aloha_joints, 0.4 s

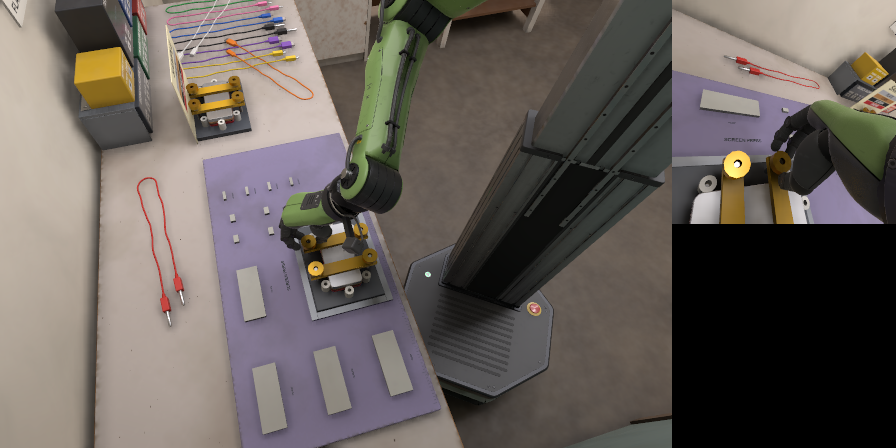R joints -26 39 103 -81 104, 265 -463 68, -1 2 -100, 5 -100 -2, 19, tips 4 28 123, 30 63 124, 8 62 123, -10 43 56. Torso joints 921. Base. Camera 581 -296 728, -48 -17 -86, -34 94 1
[-0.454, 0.685, 1.798, -1.416, 1.809, 0.20, 0.004, 0.028, 0.123, 0.030, 0.063, 0.124, 0.008, 0.062, 0.123, -0.010, 0.043, 0.056, 0.921, 0.000, 0.000, 0.000]

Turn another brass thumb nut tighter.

[-0.451, 0.684, 1.799, -1.415, 1.809, 0.40, 0.015, 0.020, 0.124, 0.025, 0.072, 0.125, 0.006, 0.073, 0.125, -0.010, 0.041, 0.065, 0.921, 0.000, 0.000, 0.000]
